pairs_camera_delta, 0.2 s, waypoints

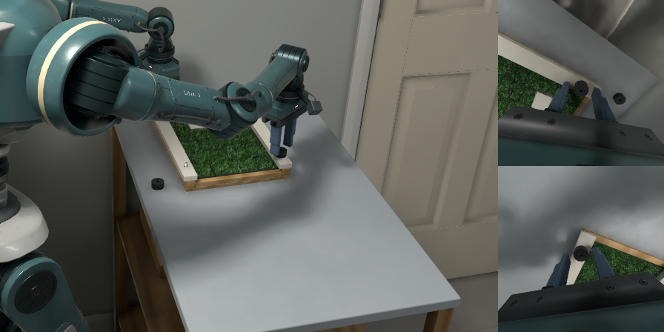R 73 -47 1859, -8 85 53, -59 39 -71, 42. L -217 -147 1989, -8 85 53, -58 -47 67, 42. Base. Camera 1001, 7 -85 -53

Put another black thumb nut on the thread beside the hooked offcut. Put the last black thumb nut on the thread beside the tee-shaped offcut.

R: position x=-6 y=-22 z=-17 rotation rx=+1.0 ry=-3.7 rz=-2.4 grip=+8 | L: position x=-1 y=-23 z=-9 rotation rx=-0.2 ry=-2.4 rz=-1.9 grip=+8 | base forward=+0 left=+0 turn_left=+0.0
